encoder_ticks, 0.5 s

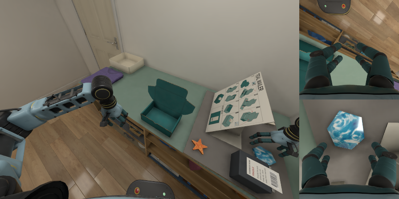R joints 55 88 -77 77 94 -67 -78, 376 -600 52, 0 -1 -100, 42 91 -1, 104, tips 19 -60 131, 19 60 131, -19 60 130, -19 -60 131. L joints 63 57 -63 126 80 -101 -25, 382 195 170, 0 0 -100, 0 100 0, 34, tips 19 25 131, 19 -25 131, -19 -25 131, -19 25 131. Torso joints 764. Base. Camera 133 6 615, 68 6 -73, 9 -100 0
2672,3050,1166,2919,3116,1281,1165,104,19,-60,131,19,60,131,-19,60,130,-19,-60,131,2763,2701,1331,3486,2963,895,1759,34,19,25,131,19,-25,131,-19,-25,131,-19,25,131,764,0,0,2048

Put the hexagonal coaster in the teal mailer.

2651,3159,1155,3053,3140,1311,1008,104,19,-60,131,19,60,131,-19,60,131,-19,-60,131,2763,2700,1330,3483,2962,894,1758,34,19,25,131,19,-25,131,-19,-25,131,-19,25,131,764,0,0,2048
